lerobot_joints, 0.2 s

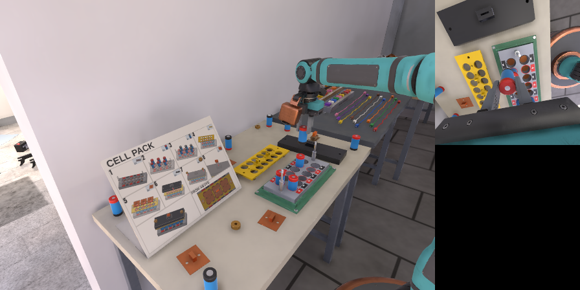R joints 35 -5 103 0 82 -115, 508 -314 182, 0 0 -100, -98 18 0, 31. Base. Camera 284 624 605, 50 -73 -46, -84 -54 -5
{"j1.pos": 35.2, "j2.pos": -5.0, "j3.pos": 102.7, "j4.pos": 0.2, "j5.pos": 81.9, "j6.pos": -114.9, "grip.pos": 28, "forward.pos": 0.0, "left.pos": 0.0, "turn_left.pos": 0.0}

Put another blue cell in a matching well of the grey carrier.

{"j1.pos": 34.9, "j2.pos": -10.3, "j3.pos": 110.3, "j4.pos": 0.3, "j5.pos": 79.9, "j6.pos": -114.7, "grip.pos": 0, "forward.pos": 0.0, "left.pos": 0.0, "turn_left.pos": 0.0}
